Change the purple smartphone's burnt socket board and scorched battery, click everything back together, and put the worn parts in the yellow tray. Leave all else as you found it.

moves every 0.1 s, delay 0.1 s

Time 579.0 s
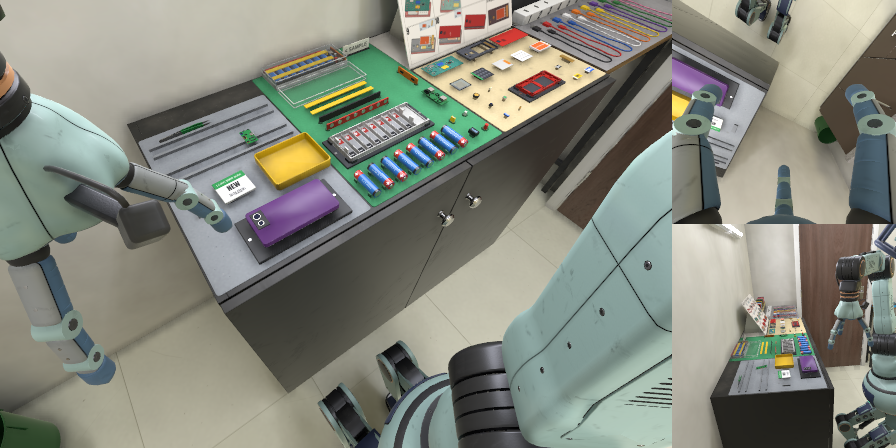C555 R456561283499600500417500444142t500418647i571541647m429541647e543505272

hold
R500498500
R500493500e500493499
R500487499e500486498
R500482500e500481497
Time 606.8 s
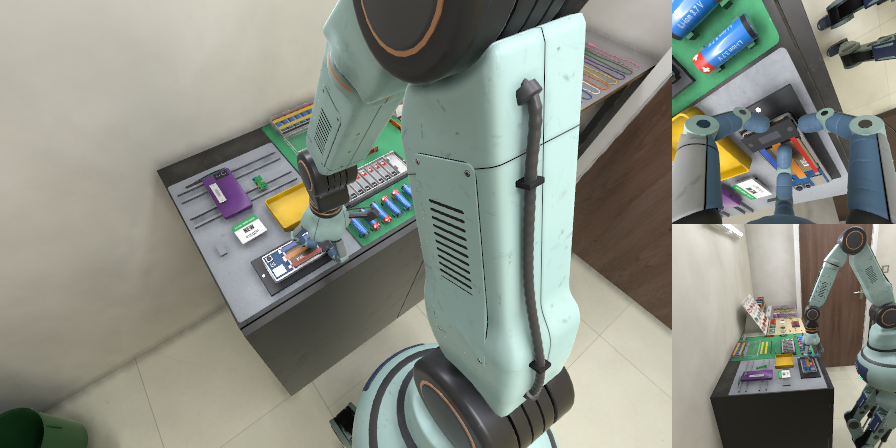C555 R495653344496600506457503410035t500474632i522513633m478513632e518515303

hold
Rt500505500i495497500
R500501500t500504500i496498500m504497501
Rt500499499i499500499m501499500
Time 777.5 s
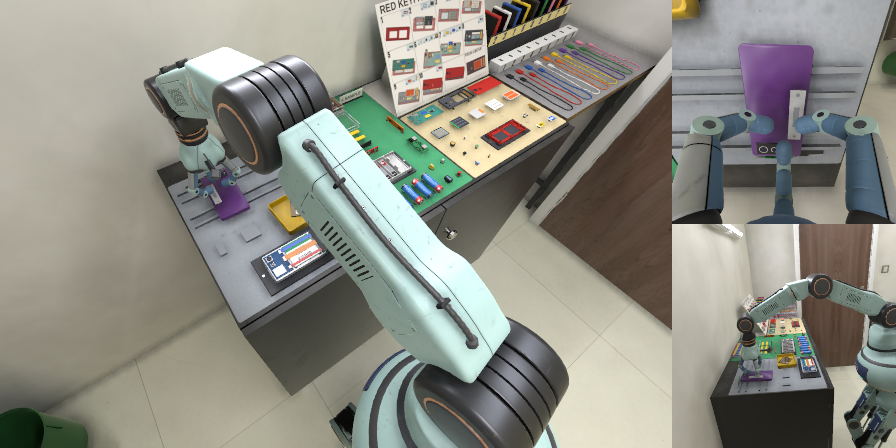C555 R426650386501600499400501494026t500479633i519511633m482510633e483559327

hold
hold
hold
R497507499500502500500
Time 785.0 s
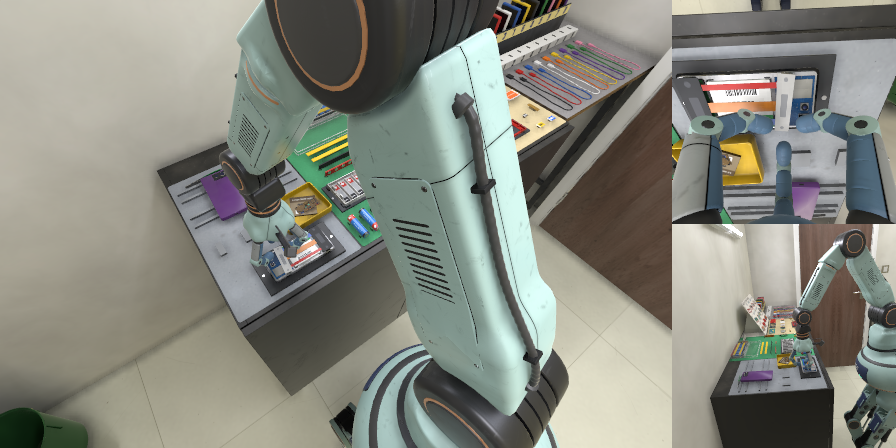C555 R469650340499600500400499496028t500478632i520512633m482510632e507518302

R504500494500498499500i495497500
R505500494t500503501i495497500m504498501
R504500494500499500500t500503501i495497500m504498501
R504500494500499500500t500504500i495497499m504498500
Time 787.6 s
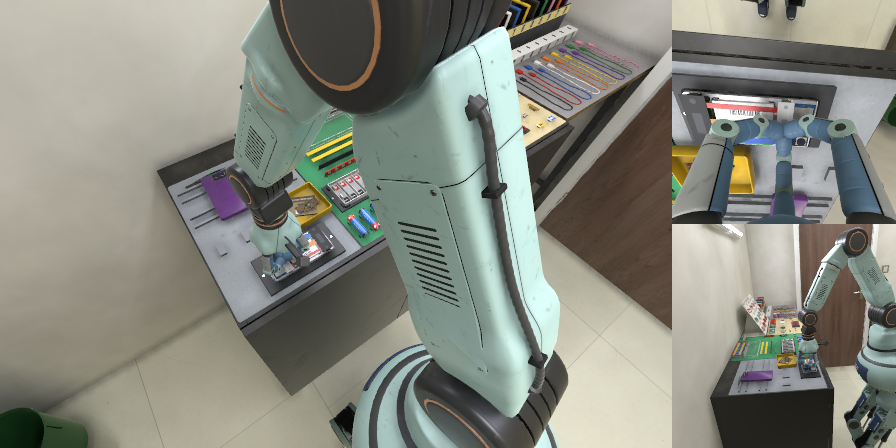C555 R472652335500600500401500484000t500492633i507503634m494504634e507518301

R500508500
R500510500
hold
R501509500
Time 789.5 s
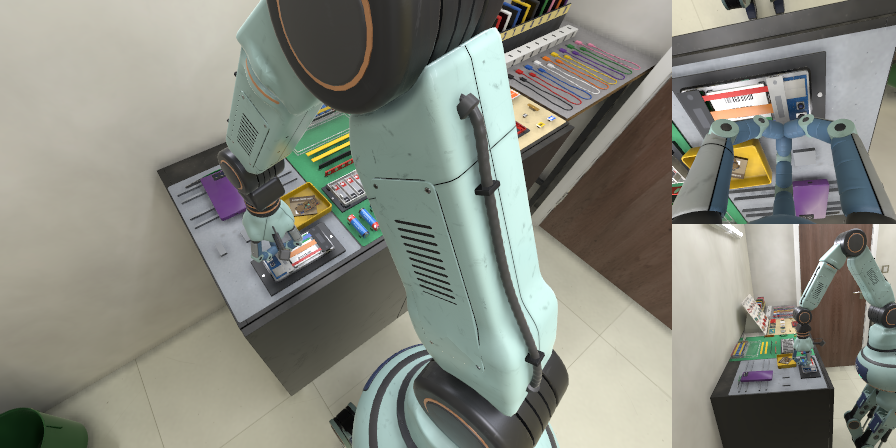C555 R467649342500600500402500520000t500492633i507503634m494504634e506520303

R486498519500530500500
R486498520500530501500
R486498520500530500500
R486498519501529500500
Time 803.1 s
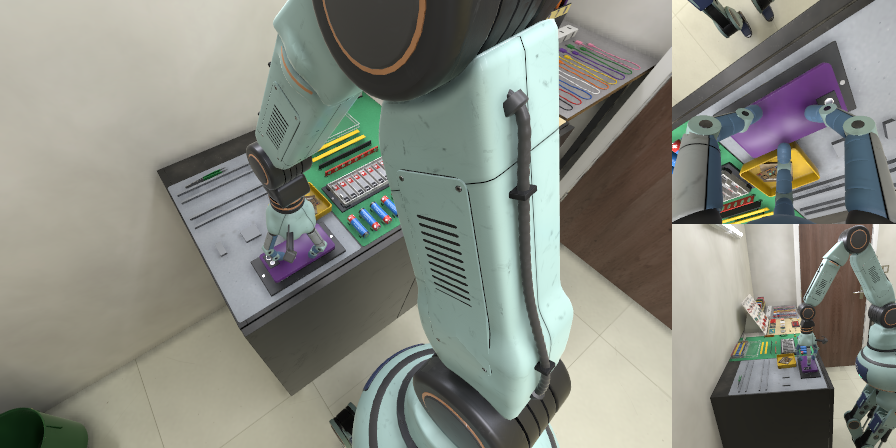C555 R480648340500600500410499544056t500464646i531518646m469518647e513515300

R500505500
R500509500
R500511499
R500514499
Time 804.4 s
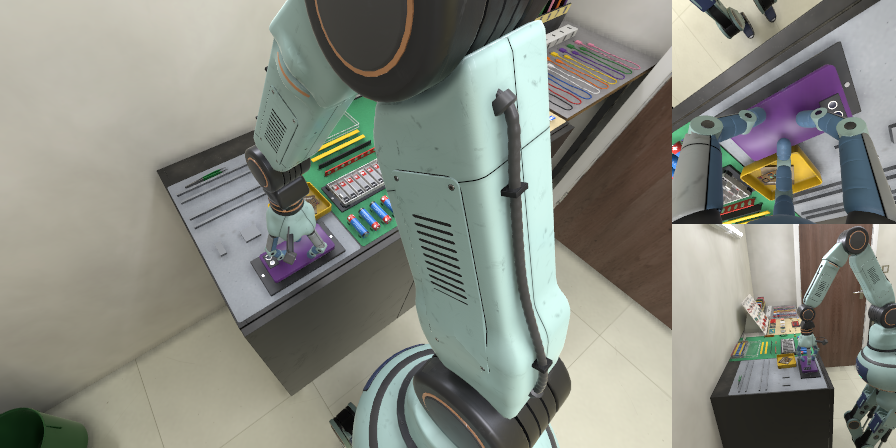C555 R480648340501600500410501544037t500471645i522513644m478513644e513515300

R500491500
hold
Rm497501500
hold
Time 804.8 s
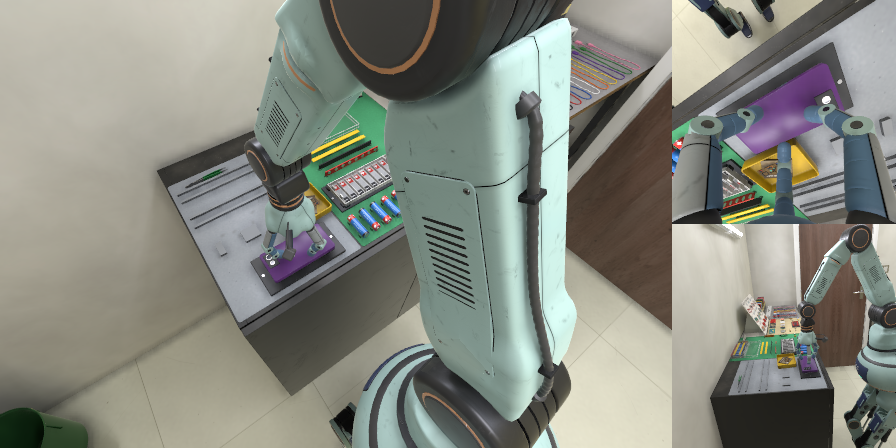C555 R480646340500600500410500544054t500464647i530518646m470518647e514514299

R501495499t500492500i507504500m493504500
R504481495t500480500i517510500m483510500
R509470488t500470500i527515500m474515500
R516468477t500474500i524513500m476513500
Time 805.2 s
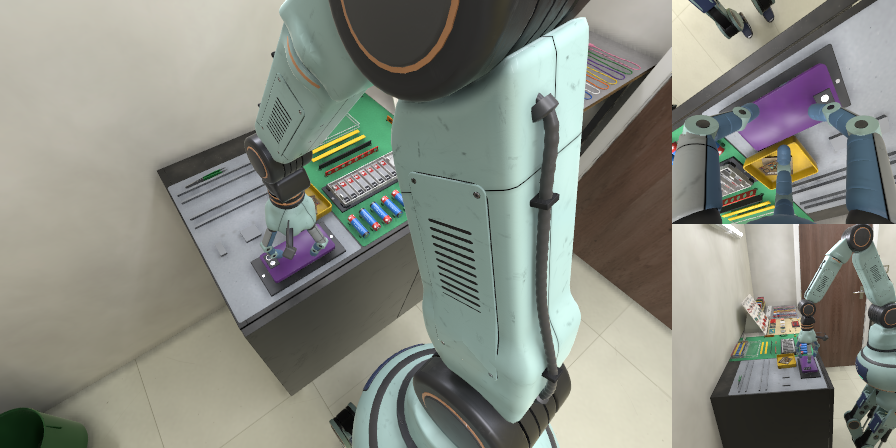C555 R481640338499600500410499544080t500451647i541524647m459524647e519511292

R521472471
R519477473
R514484480499500499500
R507493491
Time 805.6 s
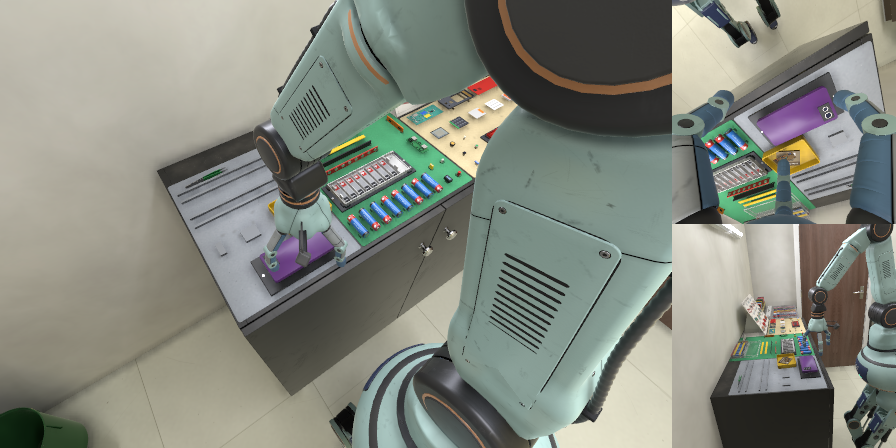C555 R488628327499600501410499544123t500430647i560534647m440534647e531505279

R502498498m500501500
hold
hold
hold
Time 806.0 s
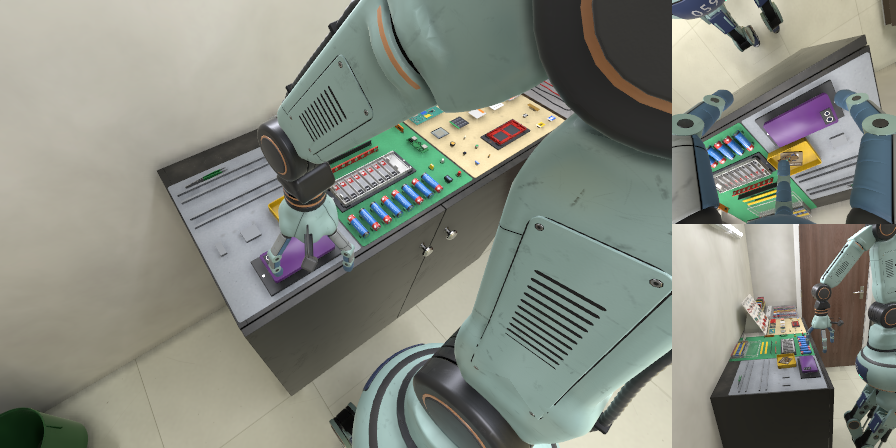C555 R490627326500600500410500544124t500430647i561535647m439535647e531505278

hold
hold
hold
hold
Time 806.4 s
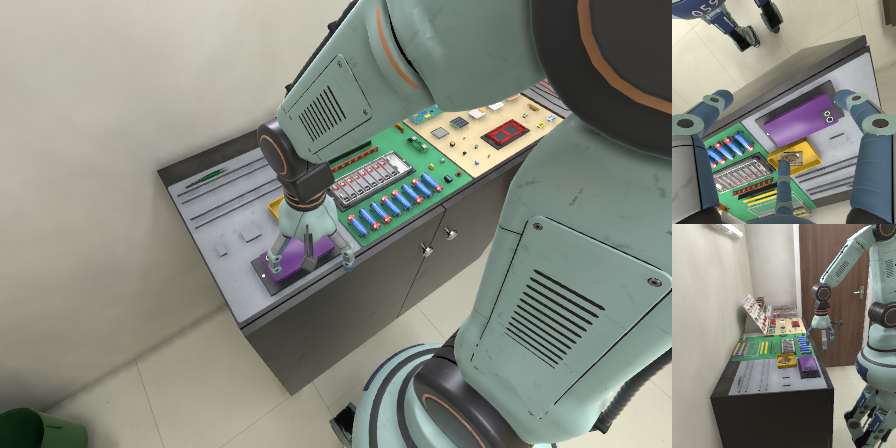C555 R490627326500600500410500544124t500430647i561535647m439535647e531505278

hold
hold
hold
hold
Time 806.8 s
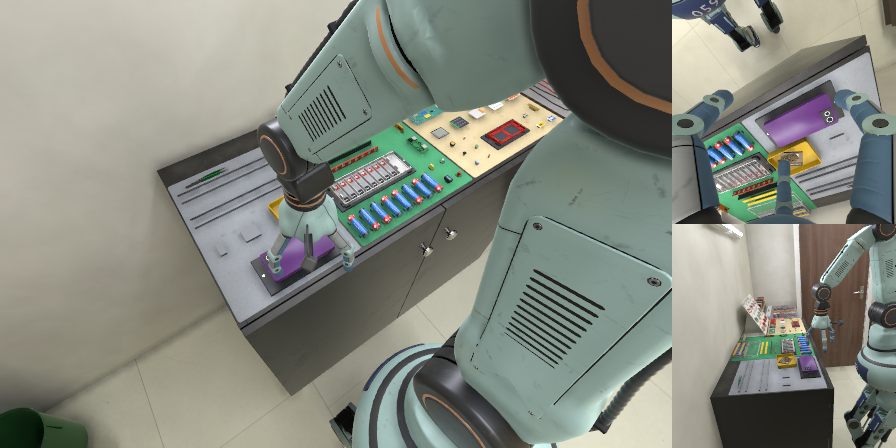C555 R490627326500600500410500544124t500430647i561535647m439535647e531505278

done
